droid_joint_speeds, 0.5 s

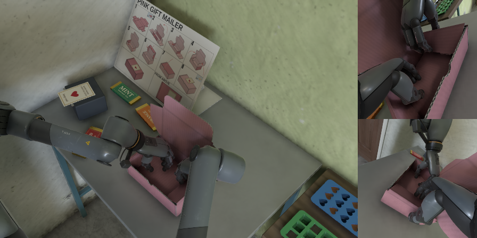R joints 33 31 -29 91 74 -82 -54, 557 -96 52, 0 1 -100, -2 100 1, 47, tips 16 15 124, 26 77 125, 6 79 124, -15 76 121. L joints 30 38 -57 106 22 -60 42, 541 36 18, -1 0 -100, -89 46 1, 26, tips 16 -25 123, 25 -67 124, 6 -68 124, -15 -70 121. Torso joints 669. Base. Camera 138 -507 1024, 44 49 -75, 74 -68 0

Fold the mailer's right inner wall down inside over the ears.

[-0.01, 0.01, 0.01, -0.01, 0.01, 0.00, -0.02, 0.64, 0.000, 0.022, -0.002, -0.001, -0.007, -0.002, 0.000, -0.010, -0.001, 0.001, -0.004, 0.000, 0.00, 0.00, 0.00, 0.00, 0.00, 0.00, 0.00, 0.75, 0.000, 0.000, 0.000, 0.000, 0.000, 0.000, 0.000, 0.000, 0.000, 0.000, 0.000, 0.000, 0.000, 0.000, 0.000, 0.000]
